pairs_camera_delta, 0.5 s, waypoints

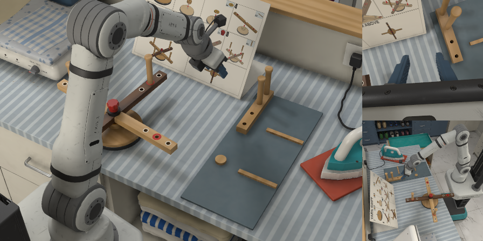R 97 -143 1681, 36 36 86, 72 48 -50, 46. Camera 1261, -2 -71 -70

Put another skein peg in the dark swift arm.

position x=+93 y=+38 z=+4 rotation rx=+0.1 ry=-0.1 rz=-0.7
